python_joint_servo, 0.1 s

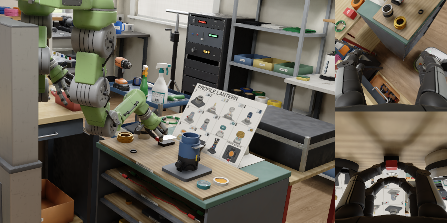R joints -31 -5 30 74 137 75 102, 587 6 62, 66 1 -75, -2 100 -1, 17, tips 19 -15 145, 18 18 146, -18 6 142, -18 -4 142. L joints 62 -44 69 93 111 -156 60, 340 349 200, 52 -37 -77, -76 -62 -22, 126, tips 18 74 147, 18 -74 147, -18 -74 147, -18 74 147. Torso joints 836. Base. Camera -718 -1423 744, 65 70 -28, 74 -66 8
right.servo_j([-0.534, -0.096, 0.529, 1.299, 2.399, 1.303, 1.779])
right.gripper.move(0.017)
right.move_thumb(0.019, -0.015, 0.145)
right.move_index(0.018, 0.018, 0.146)
right.move_middle(-0.018, 0.006, 0.142)
right.move_ring(-0.018, -0.004, 0.142)
left.servo_j([1.086, -0.765, 1.204, 1.621, 1.945, -2.722, 1.056])
left.gripper.move(0.126)
left.move_thumb(0.018, 0.074, 0.147)
left.move_index(0.018, -0.074, 0.147)
left.move_middle(-0.018, -0.074, 0.147)
left.move_ring(-0.018, 0.074, 0.147)
torso.move(0.836)
base.move(0.000, 0.000, 0.000)

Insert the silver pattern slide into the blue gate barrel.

right.servo_j([-0.457, -0.067, 0.622, 1.300, 2.489, 1.449, 1.486])
right.gripper.move(0.002)
right.move_thumb(0.019, 0.012, 0.131)
right.move_index(0.018, -0.021, 0.123)
right.move_middle(-0.018, -0.021, 0.125)
right.move_ring(-0.018, 0.022, 0.124)
left.servo_j([1.084, -0.763, 1.203, 1.620, 1.943, -2.721, 1.056])
